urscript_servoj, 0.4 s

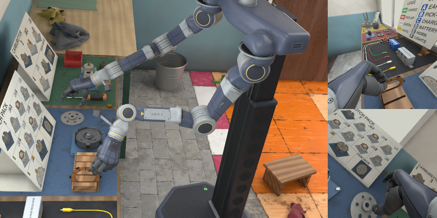R joints 47 43 -83 69 -5 -31 57, 661 -237 93, 39 -2 -92, 92 -4 40, 47, tips 15 4 124, 15 89 124, 6 44 74, -10 40 66, -21 39 60. L joints -19 31 12 64 -45 -67 103, 645 210 108, 50 -10 -86, -20 -98 0, 0, tips 15 -40 124, 24 -54 125, 6 -53 125, -10 -40 60, -21 -40 54. Torso joints 702. Base. Camera 851 1349 1233, -30 -75 -59, -95 30 10
servoj([0.8232, 0.7467, -1.4416, 1.2037, -0.0841, -0.5386, 0.9961]) # right
rq_move(129) # right
set_thumb([0.015, 0.004, 0.124]) # right
set_index([0.015, 0.089, 0.124]) # right
set_middle([0.006, 0.044, 0.074]) # right
set_ring([-0.010, 0.040, 0.066]) # right
set_little([-0.021, 0.039, 0.060]) # right
servoj([-0.3320, 0.5416, 0.2154, 1.1224, -0.7864, -1.1717, 1.7979]) # left
rq_move(255) # left
set_thumb([0.015, -0.040, 0.124]) # left
set_index([0.024, -0.054, 0.125]) # left
set_middle([0.006, -0.053, 0.125]) # left
set_ring([-0.010, -0.040, 0.060]) # left
set_little([-0.021, -0.040, 0.054]) # left
set_torso([0.702])
set_base([0.000, 0.000, 0.0000])

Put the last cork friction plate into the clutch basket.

set_thumb([0.016, 0.004, 0.124]) # right
servoj([-0.3413, 0.5635, 0.2246, 1.2021, -0.7521, -1.2501, 1.7364]) # left
set_thumb([0.017, -0.059, 0.116]) # left
set_index([0.022, -0.046, 0.122]) # left
set_middle([0.005, -0.044, 0.120]) # left
set_ring([-0.010, -0.041, 0.056]) # left
set_little([-0.021, -0.041, 0.052]) # left
set_base([0.000, 0.000, -0.0001])
